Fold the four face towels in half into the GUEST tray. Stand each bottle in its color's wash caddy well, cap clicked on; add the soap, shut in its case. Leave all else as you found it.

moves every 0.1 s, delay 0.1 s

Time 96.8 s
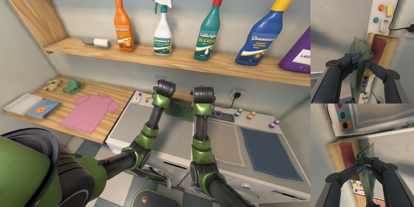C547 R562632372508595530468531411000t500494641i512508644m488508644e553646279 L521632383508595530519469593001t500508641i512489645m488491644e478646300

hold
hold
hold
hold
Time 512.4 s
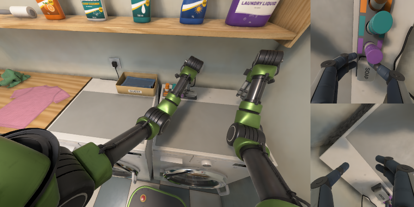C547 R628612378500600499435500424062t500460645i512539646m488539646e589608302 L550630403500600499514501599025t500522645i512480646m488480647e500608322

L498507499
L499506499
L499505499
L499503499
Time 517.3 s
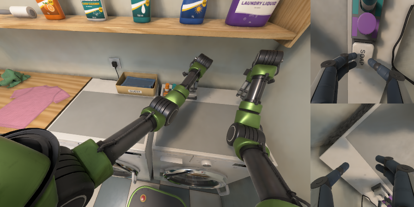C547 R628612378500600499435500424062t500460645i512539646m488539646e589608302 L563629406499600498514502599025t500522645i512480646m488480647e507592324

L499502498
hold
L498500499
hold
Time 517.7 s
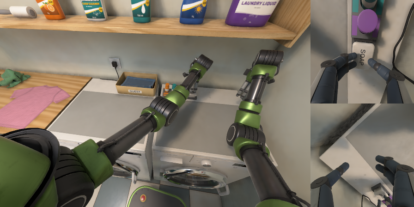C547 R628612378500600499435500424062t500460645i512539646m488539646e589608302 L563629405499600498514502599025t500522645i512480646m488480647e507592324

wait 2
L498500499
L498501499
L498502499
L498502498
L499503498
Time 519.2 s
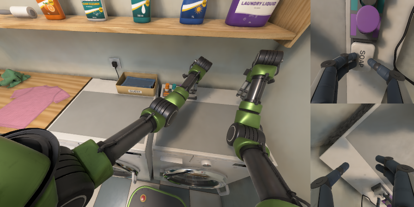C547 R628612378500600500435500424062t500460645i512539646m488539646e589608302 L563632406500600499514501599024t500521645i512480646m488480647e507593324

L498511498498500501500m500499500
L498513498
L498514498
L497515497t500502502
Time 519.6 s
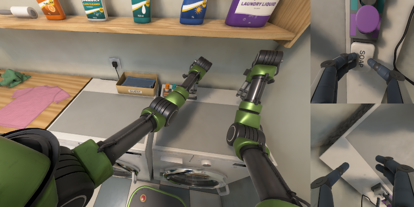C547 R628612378500600500435500424062t500460645i512539646m488539646e589608303 L564632406500600499514501599024t500521645i512479646m488479646e507592325

L497516497t500500501i500501500m500501500
L497517497t500496499i500504499m500504499
Lt500492497i500507498m500507498
hold
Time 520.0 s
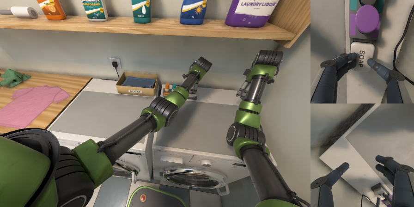C547 R628612379500600500435500424062t500460645i512539646m488539646e589608303 L564632407500600499514501599023t500520644i512480646m488479646e507593325

Lt500493498i500506499m500506499
hold
Lt500500502i500500502m500500502
Lt500504503i500496503m500496503
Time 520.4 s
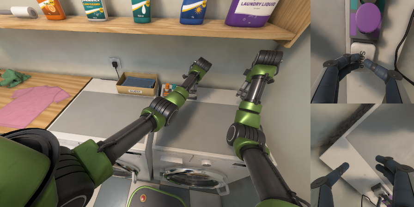C547 R628612379500600500435500424062t500460645i512539646m488539646e589608303 L564633407500600498514502599006t500511641i512488643m488488643e507592325

Lt500507504i500494503m500494503
Lt500508504i500493503m500493503
Lt500509504i500492503m500492503
Lt500510504
L497515497
L497516497498500501500t500510504i500492503
L497517497m500493503
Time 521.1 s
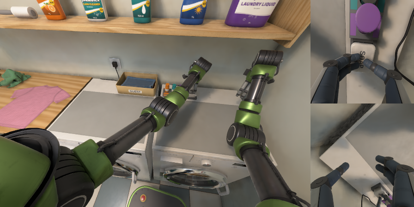C547 R628611379500600500435500424062t500460645i512539646m488539646e589608303 L564633407500600498514502599007t500511641i512487643m488487643e507592325

L497519498
hold
L497520497
L497520497t500508504i500495503
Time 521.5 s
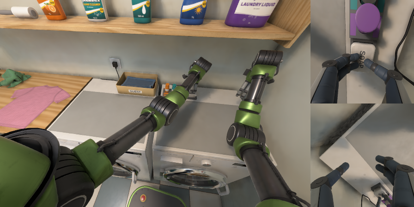C547 R628611379500600500435500424062t500460645i512539646m488539646e589608304 L564633407500600498514502599010t500513642i512485644m488485644e507592325

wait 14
L497519497
L497517497
L497514497
L497512497
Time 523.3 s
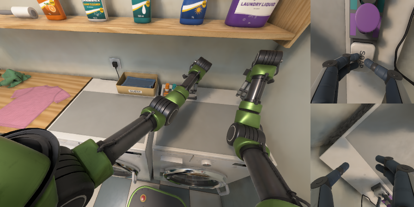C547 R628611379500600500435500424062t500460645i512539646m488539646e589608304 L564632407500600498514502599011t500513642i512485644m488485644e507592325

L497509497499500501500
L497506498
L497504498500500500500
L498502498t500506502
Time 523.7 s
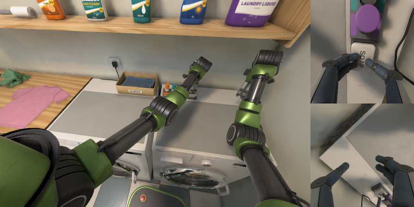C547 R628611379500600500435500424062t500460645i512539646m488539646e589608303 L564632406499600498514502599017t500516644i512482646m488482646e507592325

L498499498
L498497498
L498495498500500499500
Rt500498500i500501500m500502500 L498494499
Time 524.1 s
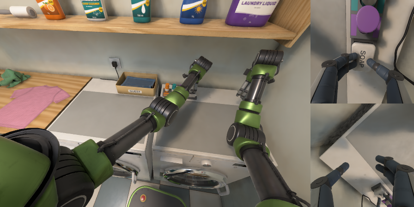C547 R628611378500600499435500424062t500460645i512539646m488539646e589608302 L563631406499600498514502599022t500520645i512481646m488481646e507593324

R498499498 L498494499i500499500
R498499497t500498500i500502500m500502500 L498494499t500502500i500498500m500498500
R497499497i500502500 L498493498501500500500t500503500i500497500m500497500
R497499496t500497500i500503500m500503500 L498492498t500505500i500495500m500495500
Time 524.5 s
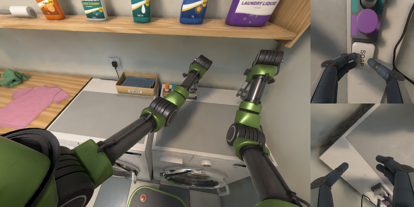C547 R628611378500600500435500424065t500458645i512540646m488541646e589609302 L563629406500600498514502599026t500522645i512479646m488479646e506593324

R497499496501500499500 L499490498
R497499495t500496500i500504500m500504500 L498488498t500504500i500495500m500495500
R496498494 L498486498t500504500i500496500
R496498493t500497500i500504500m500503500 L498485497501500500500t500504500i500495500m500495500
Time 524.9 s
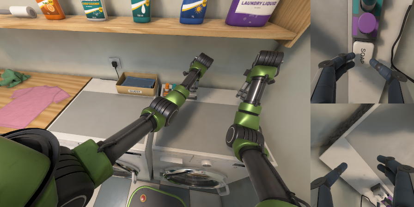C547 R627611376501600500435501424072t500455645i512544646m488544646e588610301 L563626405500600499514501599036t500527645i512474646m488474646e507592324

R495498492501500499500t500497500i500504500m500503500 L498485497t500504500i500496500m500496500
R495498492t500497500m500504500 L497485496t500504500i500496500m500495500
R495498492501500499500t500496500i500504500m500504500 L496485495501500500500t500506500i500495500m500494500
R495498492 L495485494t500504500m500496500
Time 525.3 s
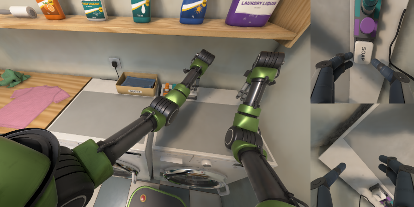C547 R626611374501600501435502424078t500452645i512547646m488547646e588612301 L563621405500600500514500599044t500531645i512470647m488470646e507592324

R495498491501500499500t500495500i500505500m500505500 L494485491501500500500t500507500i500493500m500493500
R495498491t500497500i500503500m500503500 L493484488502500499500t500504500i500496500m500496500
R495499491501500499500t500495500i500505500m500505500 L492484485t500508500i500492500m500492500
R495498492501501499500 L490485483t500504500i500496500m500496500
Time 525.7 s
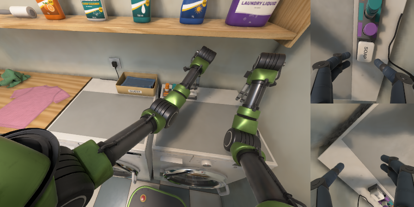C547 R625611371502600503435504424087t500447645i512552647m488552646e587615299 L561615401501600502514498599058t500538645i512464647m488463646e507596322

R495498492t500495500i500505500m500505500 L489487483501500500500t500509500i500491500m500491500
R495498492501500499500 L489489483t500503500i500496500m500496500
R495499491501500499500t500495500i500505500m500505500 L490492483502500500500t500509500i500491500m500491500
R495498491t500497500 L490493483t500503500i500496500m500497500
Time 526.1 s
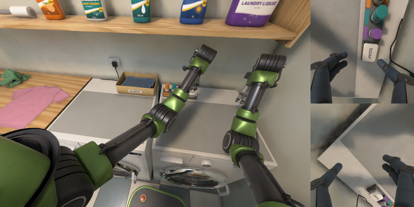C547 R624610369503600504434505425096t500443645i512556647m488556646e586617298 L558612396501600503514497599070t500544645i512457647m488457646e506600321

R495498491501500499500t500495500i500505500m500505500 L489495483502500500500t500509500i500491500m500491500
R495497492 L489495483t500503500i500497500m500497500
R495498492501500499500t500495500i500505500m500505500 L488496482502500500500t500509500i500491500m500490500
R495498492 L488496482t500503500i500497500m500497500
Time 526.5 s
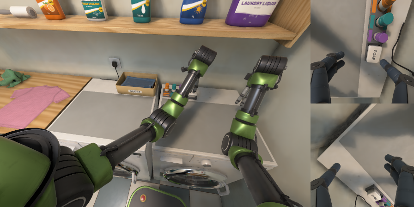C547 R622610366504600505434507425106t500438645i512561647m488561647e586619297 L555610391501600506514494599084t500551645i512450647m488450646e505606318

R495499491501500499500t500495500i500505500m500505500 L488496482502500500500t500510500i500490500m500490500
R495498491 L487496482t500504500i500496500m500497500
R495498491501500499500t500495500i500505500m500505500 L487496481502500500500t500510500i500490500m500490500
R495498492 L486497481t500504500i500496500m500496500
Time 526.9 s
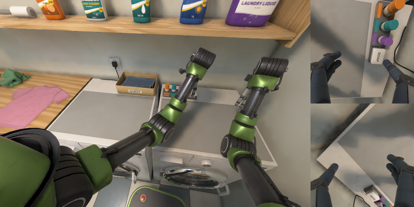C547 R621610363506600506434508425117t500432645i512567647m488567647e585621296 L551609384501600508514492599101t500560646i512442647m488442647e504613315

R495498492501501499500t500496500i500504500m500504500 L486497480502500500500t500509500i500491500m500490500
R495498493t500497500i500503500m500503500 L485498480t500504500i500496500m500496500
R496498494t500497500i500503500m500503500 L486498481502500500500t500508500i500491500m500492500
R496498494t500497500i500503500m500503500 L486499482t500504500i500496500m500496500
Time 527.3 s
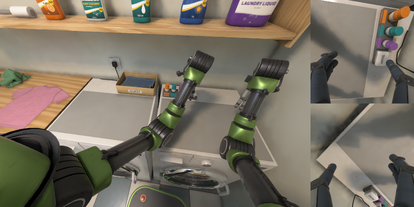C547 R620609361506600507434509426126t500428645i512571647m488571646e584623295 L547608378502599510514490598116t500567646i512434647m488434647e503617312

R497498495501500499500 L488499484501500500500t500506500i500494500m500494500
R497499495t500498500i500502500m500502500 L489499485t500504500i500496500m500496500
L492499488t500504500m500496500
R497499497 L494499491501500500500
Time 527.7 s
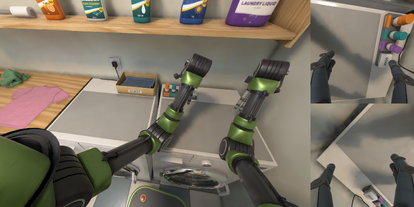C547 R619609360507599508434511426126t500425645i512574646m488574646e584624294 L543608373502599512514488598126t500574645i512426647m488426647e502622309

L496499495
hold
R499499499
hold
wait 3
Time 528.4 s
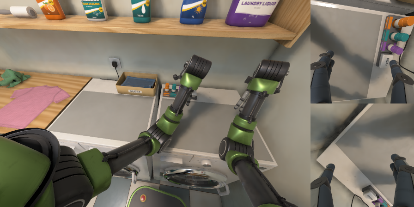C547 R619609359507599508434511426126t500425645i512575646m488574646e584624294 L542608371502599512514488598126t500575645i512426647m488425647e501622309

hold
R500499499
hold
hold
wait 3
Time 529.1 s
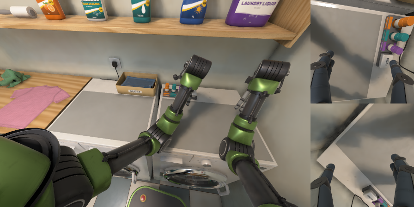C547 R619609359507599508434511426126t500425645i512575646m488574646e584624294 L542608372502599512514487598126t500575645i512426647m488425647e501622309

hold
hold
hold
hold
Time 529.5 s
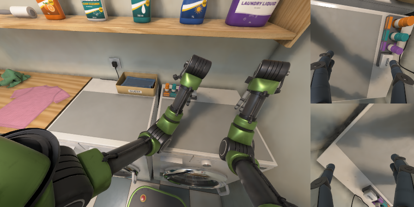C547 R619609359507599508434511426126t500425645i512575646m488574646e584624294 L542608372502599512514487598126t500575645i512426647m488425647e501622309

hold
hold
hold
hold
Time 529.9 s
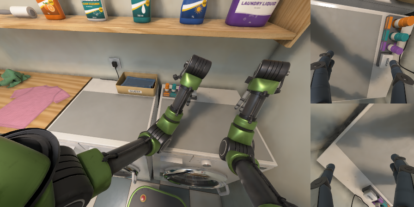C547 R619609359507599508434511426126t500425645i512575646m488574646e584624294 L542608372502599512514487598126t500575645i512426647m488425647e501622309

done
